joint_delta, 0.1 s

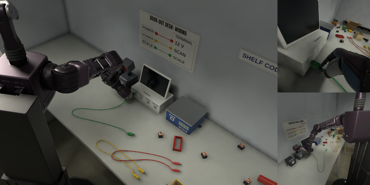R joints 74 23 -138 62 -107 71 11, 502 -320 43, 35 -23 -91, -57 -82 -1, 2, tips 13 29 105, 13 50 105, 5 36 62, -9 34 55, -18 33 50. Torso joints 849. Base. Camera -633 -558 1139, 73 12 -68, 17 -99 1

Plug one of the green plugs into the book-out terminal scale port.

R500499501497501500498498t502518493i503482493m500500498r500500498l501500499
